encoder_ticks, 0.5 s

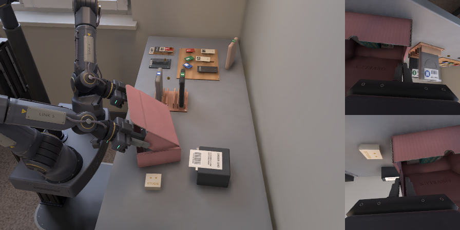R joints 4 -10 22 137 -67 8 55, 414 -127 122, 77 28 -57, -32 95 3, 15. L joints -48 11 18 132 -71 76 123, 339 81 121, 77 28 -57, -36 93 -2, 2. Torso joints 340. Base. Camera 612 -760 876, -11 72 -69, 99 16 0
2094,1932,2297,3602,1286,2141,2676,15,1500,2172,2254,3553,1242,2913,3445,2,340,0,0,2048

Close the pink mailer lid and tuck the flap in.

1776,1841,2009,3551,1669,2364,2245,15,1501,2170,2253,3554,1242,2910,3446,3,340,0,0,2048
